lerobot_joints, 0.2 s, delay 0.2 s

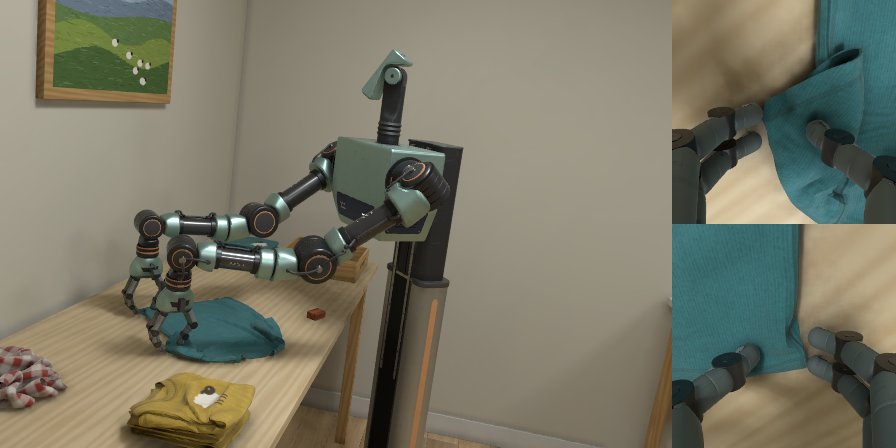R joints 49 -6 44 -6 -93 -8, 646 -192 21, -1 -4 -100, 98 21 -2, 35, tips 0 -27 146, 12 26 147, -12 25 147. L joints 43 -14 51 -3 -93 20, 625 71 24, 2 -14 -99, -98 -19 1, 32, tips 0 25 145, 12 -24 146, -12 -24 146. Torso joints 712. Base. Camera 949 1511 646, -44 -87 -19, -90 43 12
{"right_j1.pos": 48.5, "right_j2.pos": -5.6, "right_j3.pos": 44.2, "right_j4.pos": -6.0, "right_j5.pos": -93.4, "right_j6.pos": -8.3, "right_grip.pos": 28, "right_thumb_x.pos": 0.0, "right_thumb_y.pos": -26.9, "right_thumb_z.pos": 145.7, "right_index_x.pos": 11.5, "right_index_y.pos": 25.6, "right_index_z.pos": 146.8, "right_middle_x.pos": -11.5, "right_middle_y.pos": 25.1, "right_middle_z.pos": 146.6, "left_j1.pos": 43.5, "left_j2.pos": -14.4, "left_j3.pos": 51.4, "left_j4.pos": -2.9, "left_j5.pos": -93.2, "left_j6.pos": 20.4, "left_grip.pos": 25, "left_thumb_x.pos": 0.0, "left_thumb_y.pos": 25.0, "left_thumb_z.pos": 145.1, "left_index_x.pos": 11.5, "left_index_y.pos": -23.6, "left_index_z.pos": 146.4, "left_middle_x.pos": -11.5, "left_middle_y.pos": -24.1, "left_middle_z.pos": 146.4, "t1.pos": 711.6, "forward.pos": 0.0, "left.pos": 0.0, "turn_left.pos": 0.0}

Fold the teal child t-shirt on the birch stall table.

{"right_j1.pos": 48.6, "right_j2.pos": -5.7, "right_j3.pos": 43.6, "right_j4.pos": -6.0, "right_j5.pos": -92.9, "right_j6.pos": -8.2, "right_grip.pos": 28, "right_thumb_x.pos": 0.0, "right_thumb_y.pos": -27.5, "right_thumb_z.pos": 145.7, "right_index_x.pos": 11.5, "right_index_y.pos": 25.5, "right_index_z.pos": 146.9, "right_middle_x.pos": -11.5, "right_middle_y.pos": 25.7, "right_middle_z.pos": 146.7, "left_j1.pos": 43.5, "left_j2.pos": -14.3, "left_j3.pos": 51.0, "left_j4.pos": -2.9, "left_j5.pos": -92.8, "left_j6.pos": 20.4, "left_grip.pos": 25, "left_thumb_x.pos": 0.0, "left_thumb_y.pos": 25.2, "left_thumb_z.pos": 145.1, "left_index_x.pos": 11.5, "left_index_y.pos": -24.0, "left_index_z.pos": 146.5, "left_middle_x.pos": -11.5, "left_middle_y.pos": -23.9, "left_middle_z.pos": 147.1, "t1.pos": 711.6, "forward.pos": -0.1, "left.pos": 0.0, "turn_left.pos": 0.0}
